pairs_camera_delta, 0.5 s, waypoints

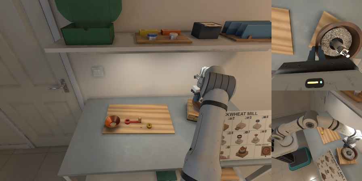R 448 68 906, 0 80 61, 98 -13 17, 10. Base. Camera 784, 0 -79 -61

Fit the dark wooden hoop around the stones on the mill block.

position x=+4 y=+32 z=+26 rotation rx=+0.1 ry=+0.2 rz=-0.2 grip=-10 | base forward=+0 left=+0 turn_left=+0.0
